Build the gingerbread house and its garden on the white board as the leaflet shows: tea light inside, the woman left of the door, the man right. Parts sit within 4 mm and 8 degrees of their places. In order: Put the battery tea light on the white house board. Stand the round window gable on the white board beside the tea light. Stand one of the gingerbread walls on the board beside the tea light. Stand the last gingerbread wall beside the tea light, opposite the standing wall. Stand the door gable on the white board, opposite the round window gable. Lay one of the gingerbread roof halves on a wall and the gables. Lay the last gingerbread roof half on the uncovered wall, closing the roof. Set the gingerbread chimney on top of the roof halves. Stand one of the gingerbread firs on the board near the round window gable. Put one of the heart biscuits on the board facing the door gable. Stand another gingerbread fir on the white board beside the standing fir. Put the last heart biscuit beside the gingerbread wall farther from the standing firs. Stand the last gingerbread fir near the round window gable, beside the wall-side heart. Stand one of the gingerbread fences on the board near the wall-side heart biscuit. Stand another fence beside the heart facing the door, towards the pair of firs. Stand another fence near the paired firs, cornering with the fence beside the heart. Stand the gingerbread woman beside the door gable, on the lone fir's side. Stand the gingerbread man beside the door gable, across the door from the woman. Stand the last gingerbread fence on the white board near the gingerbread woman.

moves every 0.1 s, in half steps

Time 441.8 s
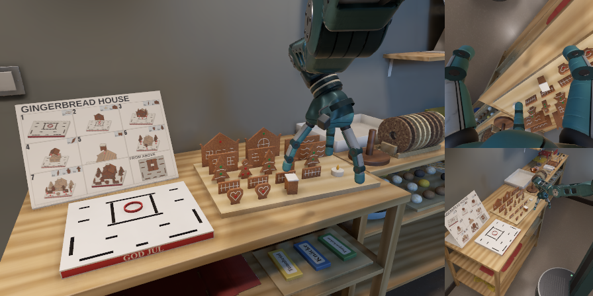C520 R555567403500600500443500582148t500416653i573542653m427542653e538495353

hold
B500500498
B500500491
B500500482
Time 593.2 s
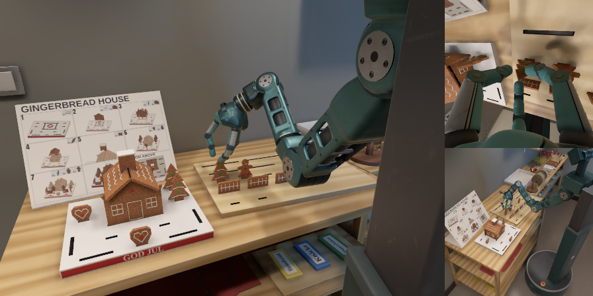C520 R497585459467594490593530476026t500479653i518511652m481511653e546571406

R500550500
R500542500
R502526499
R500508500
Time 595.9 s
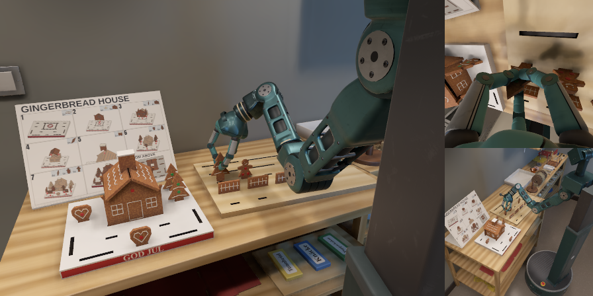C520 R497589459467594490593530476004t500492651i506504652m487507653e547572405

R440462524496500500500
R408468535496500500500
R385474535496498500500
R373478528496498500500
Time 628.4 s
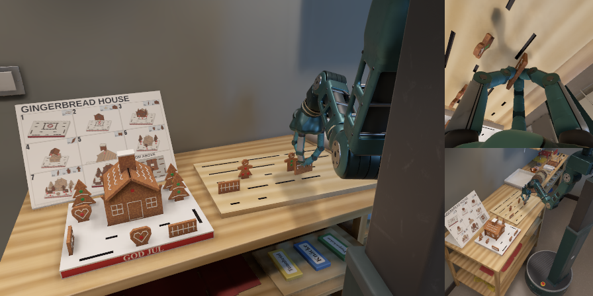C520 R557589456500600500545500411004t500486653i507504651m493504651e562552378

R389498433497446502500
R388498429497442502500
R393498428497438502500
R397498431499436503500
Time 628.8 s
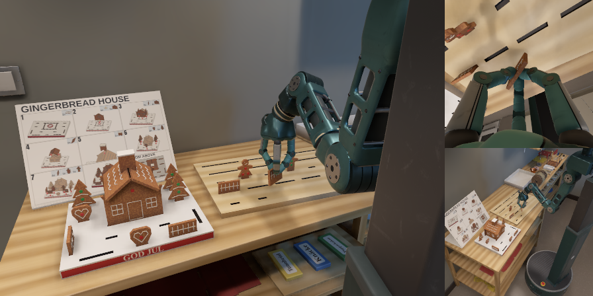C520 R534588441500600498578499438004t500486653i507504651m493504651e557555370

R398498437500438504500
R397498442499438506500
R395496446499436506500
R391496448500436507500
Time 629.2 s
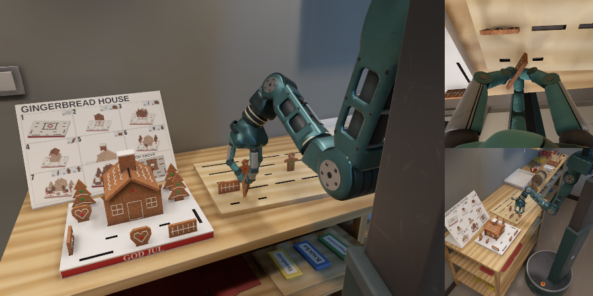C520 R512588427499600499598501480004t500486653i507504651m493504651e553555368

R387496446500436507500
R389498445500436507500
R403502448501444509500
R422508452500456507500
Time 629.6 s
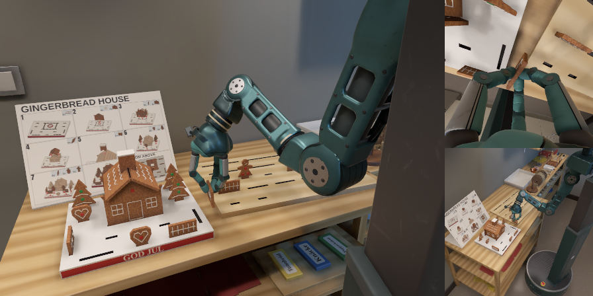C520 R490587415496600498597505525004t500486653i507504651m493504651e546553371

R455512470499474506500
R482516490499488503500
R497514499
R500510500499500503500
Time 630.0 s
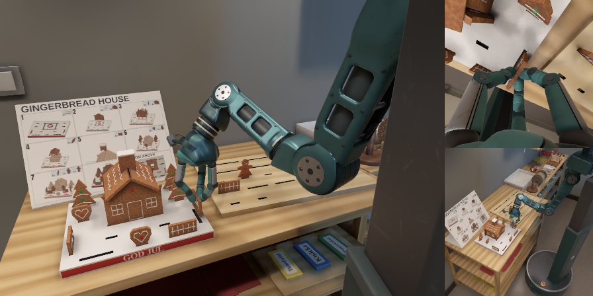C520 R484590411494600497593506537004t500486653i507504651m493504651e544553371

hold
hold
hold
R500504500
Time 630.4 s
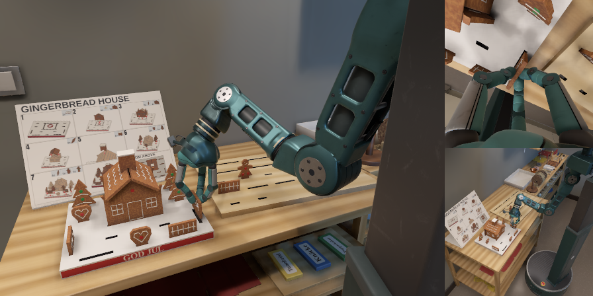C520 R484591411493600497593508537004t500486653i507504651m493504651e545553370

R498508501498500501500
R500510500
R500510500
R500510500
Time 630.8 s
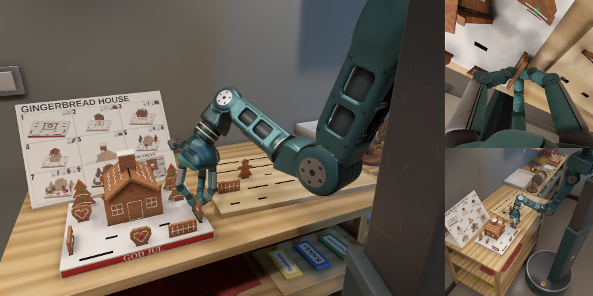C520 R484593411493600496593508537004t500486653i507504651m493504651e545553370

R500510500
R500512500
R500512500
R500510500
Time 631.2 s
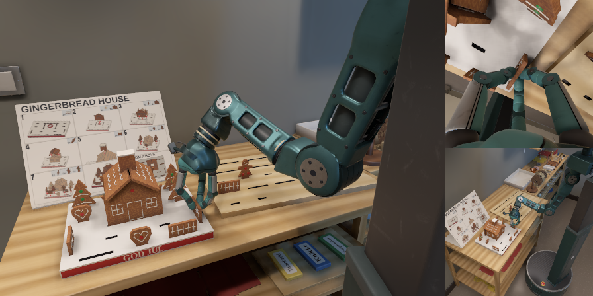C520 R483596411493600496593508537004t500486653i507504651m493504651e545553370

R500510500
R500508500
hold
hold
hold
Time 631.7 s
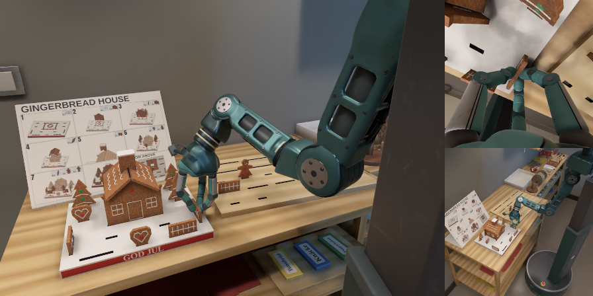C520 R483597411493600496593508537004t500486653i507504651m493504651e545553370

Rt500507497i494497497m506497497
Rt500499500i499500500m501500500
R500498500i501501500m499501500
Rt500499500i502501500m498501500
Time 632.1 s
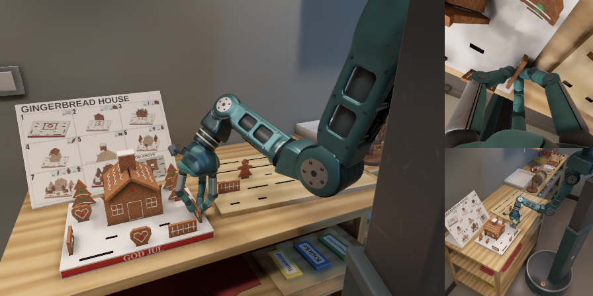C520 R483597411493600496593508537007t500483654i508505652m492505652e545553370

Rt500499499
Rt500498499i503502500m497502500
Rt500496499i506504500m494503500
R500498500t500500499i504502501m497502501
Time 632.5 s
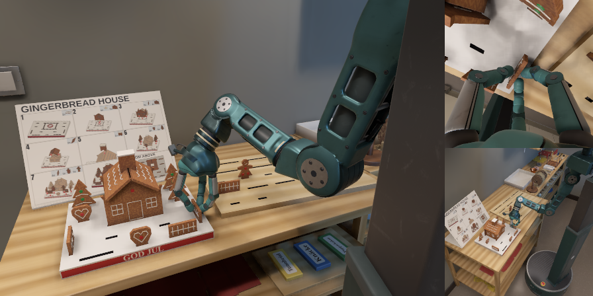C520 R483597411493600496593508537015t500480653i512507652m488507651e545553370

R500480500t500496500i507504501m493504501
R501456502500502500500t500496500i507504501m493504501
R509444522501514494500
R521446551504530488500
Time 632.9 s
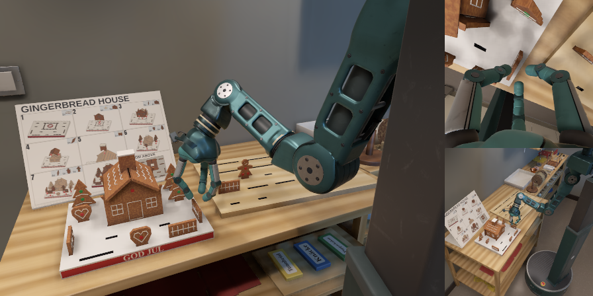C520 R485588415495600498595506530028t500477653i519511653m481511652e544553372

R534466580507546481500
R547490600509560477500
R556502607511564476500
R559502604515564479500
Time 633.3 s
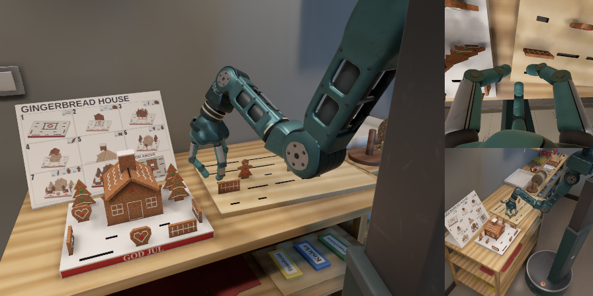C520 R495585436511599503599489487030t500476653i520512653m480511653e541550379

R567496602518564479500
R572492599520564480500
R576490594521560482500
R575490588523554483500
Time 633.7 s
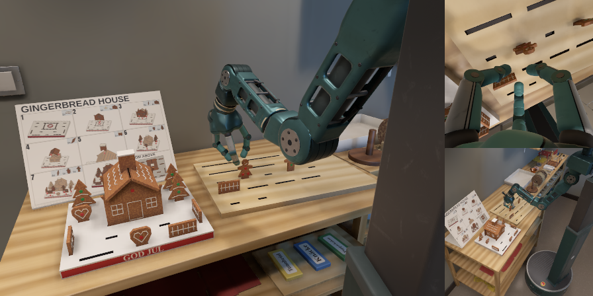C520 R511583457527596508580482443030t500476653i520512653m480511653e540546387

R556498562516538488500
R532508532510520494500
R512510511507508496500
R504506502
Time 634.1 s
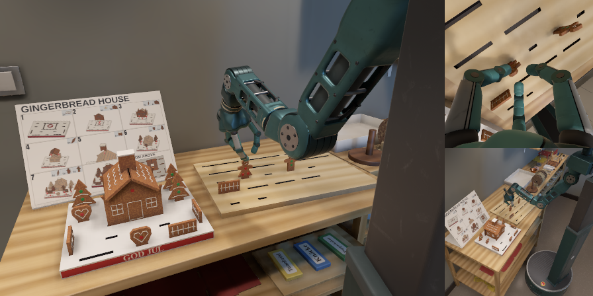C520 R517584464533594510570483431030t500476653i520512653m480511653e540545390

hold
R500500500
Rt500502500i498499500m502499500
R500510500t500505500i495497500m505497500
R500524500t500505500
